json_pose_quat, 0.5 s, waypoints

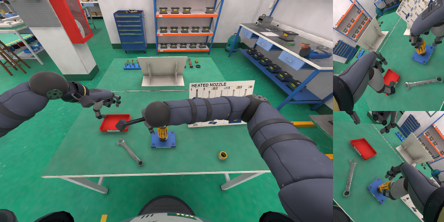R 429 76 248, 1 1 -100, 94 35 1, 34, tips 15 22 125, 24 71 126, 6 71 126, -10 40 66, -22 40 59. L 466 238 309, 0 0 -100, -87 49 0, 38, tips 15 -10 114, 15 -83 115, 7 -44 74, -10 -40 66, -21 -39 60. Base. Head 0 48. Camera 129 0 685, 67 0 -74, 0 -100 0
{"right": {"position": [0.429, 0.076, 0.248], "rotation": [0.000, 0.571, 0.821, 0.005], "gripper": 0.034, "thumb": [0.015, 0.022, 0.125], "index": [0.024, 0.071, 0.126], "middle": [0.006, 0.071, 0.126], "ring": [-0.010, 0.040, 0.066], "little": [-0.022, 0.040, 0.059]}, "left": {"position": [0.466, 0.238, 0.309], "rotation": [0.002, -0.504, 0.864, 0.000], "gripper": 0.038, "thumb": [0.015, -0.010, 0.114], "index": [0.015, -0.083, 0.115], "middle": [0.007, -0.044, 0.074], "ring": [-0.010, -0.040, 0.066], "little": [-0.021, -0.039, 0.060]}, "base": [0.000, 0.000, 0.000], "head": [0.001, 0.837]}

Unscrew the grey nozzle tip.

{"right": {"position": [0.461, 0.051, 0.248], "rotation": [0.000, 0.785, 0.620, 0.005], "gripper": 0.035, "thumb": [0.015, 0.021, 0.125], "little": [-0.021, 0.040, 0.059]}, "left": {"position": [0.466, 0.239, 0.309], "ring": [-0.010, -0.040, 0.065]}}
